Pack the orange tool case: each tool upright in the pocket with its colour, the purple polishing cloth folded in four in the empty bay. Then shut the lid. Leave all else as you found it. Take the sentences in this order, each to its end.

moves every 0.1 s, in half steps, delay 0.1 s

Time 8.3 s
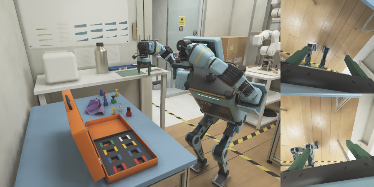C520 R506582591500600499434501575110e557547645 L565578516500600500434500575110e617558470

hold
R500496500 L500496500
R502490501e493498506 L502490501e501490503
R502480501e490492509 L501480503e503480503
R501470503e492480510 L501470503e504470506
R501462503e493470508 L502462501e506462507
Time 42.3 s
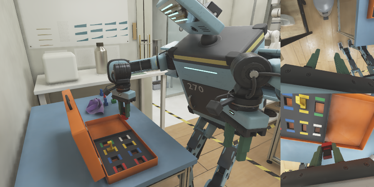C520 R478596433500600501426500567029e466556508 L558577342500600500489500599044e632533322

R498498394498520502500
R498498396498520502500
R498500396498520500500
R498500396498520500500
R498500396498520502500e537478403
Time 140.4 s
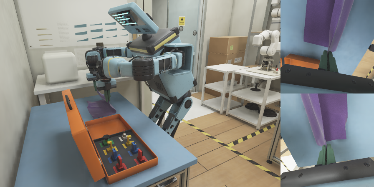C520 R416602547501600500412501452002e411542625 L446603495501600500588499548003e502541441

R440554468 L445552471
R452554475 L458550477
R463550480 L469546482
R473542487 L477540487
R481536490502500501512 L482536491
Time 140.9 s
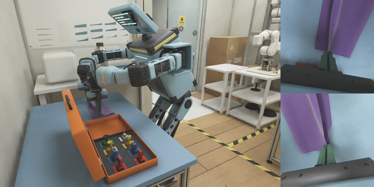C520 R402615539501600500413500452002e411550616 L434616488501600500588499548003e497548445

R487520494 L489528495
R491506496499500502515 L497524498499500502512
R490500493 L496514499
R488502492 L492506497500500500526
R485504490 L487502494
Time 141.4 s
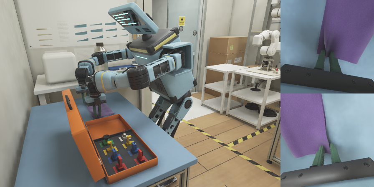C520 R399619537500600500413500452018e412553613 L432622487500600500588500548022e496552447

R484504492 L487502491500500500513
R484500492 L487498491
R486498493500500500503 L489492495e495490504
R492492495 L492472497e498480499
R497488498 L500456500500498500500e501474496
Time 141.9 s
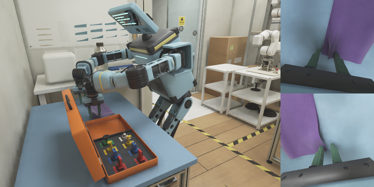C520 R395619535500600500413500451021e412553610 L428621485500600500588500548042e495552448

R500480500 L507454504500488500500
R500474500500500500507e497480501 L510462507500478500503
R502470501 L510478507500470500500
R501466503500500500503 L508490505500464500500
R503464509 L507494504500462500500
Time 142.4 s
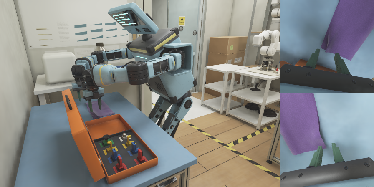C520 R395613535500600500413500451031e412549610 L430612486500600500578500563045e496547447

R505462515 L508494505500462500500
R507464522 L510494507500464500500
R511466524500500500503 L510496507500464500500e501494498
R511466527 L510496507500462500500e501492498
R511466527 L510494507500462500500
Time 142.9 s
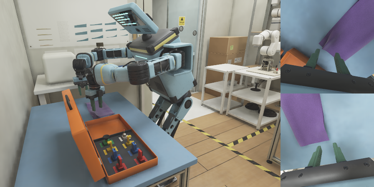C520 R397603540500600499413500451034e411545616 L432610488500600500551500586045e497546446

R508468527 L510496507500464500500
R508468527500500500504 L510496507500462500500
R510468525 L510496507500462500500
R511466527 L510496507502464501500
R511466527 L510496507502464501500
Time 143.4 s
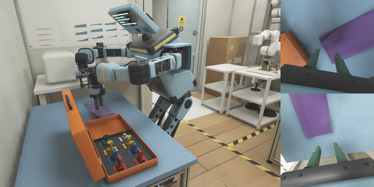C520 R400594548500600499413500451038e411541624 L435609490500600500518500598045e498546445

R510468525501500498503e502480526 L512496508500462500500
R510470525e503478524 L512496508500462500500e501492498
R510468525 L510496507500462500500
R509470523 L510496507501462498500
R508476520 L510498507501464498500
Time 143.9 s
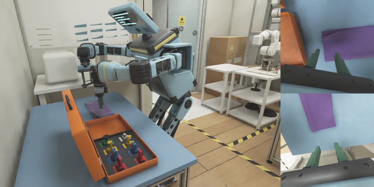C520 R402585555500600500413500451041e411536631 L438608492500600500482500598045e499545444

R506480516 L510496507500466500500
R506482513500500500503 L510496507500466500500
R505486511 L507498504500472500500
R503490509 L505498503500482500500
L503498502500490500500
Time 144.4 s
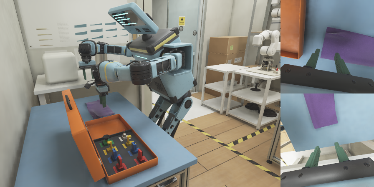C520 R404581559500600500413500451044e412534635 L440607493500600500454500589045e499546443

hold
hold
R500500500 L496516499
L493534500
L493546500500498500500e493516507
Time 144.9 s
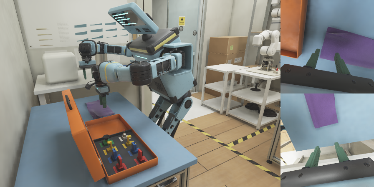C520 R404580559500600500413500451044e412534636 L440609493500600500451500587045e499546444

L493546500
L496538499500498500500
L497532501
L500528500
L500524500
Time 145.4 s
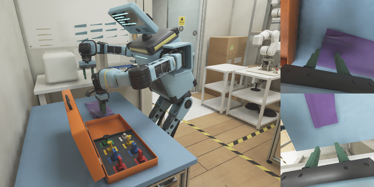C520 R404580559500600500413500451044e412534636 L439620493500600500450500587045e498551445

L500514500
hold
hold
L500500500
L500504500
L500506500
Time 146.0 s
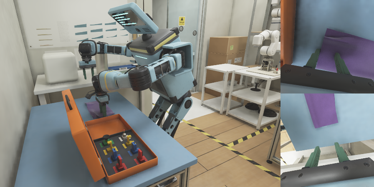C520 R404580559500600500413500451044e412534636 L439622493500600500450500587045e498553446

L500508500
L500508500
L500510500
hold
hold
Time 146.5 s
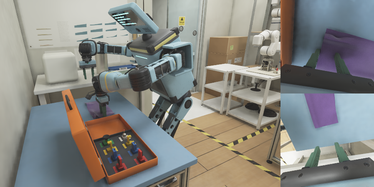C520 R404580559500600500413500451044e412534636 L439623493499600501450499587045e498554446

R498500499
L499508502498500499490
L498508503
L497508505498498499490
L496510507498498499490
L496510507498500499490
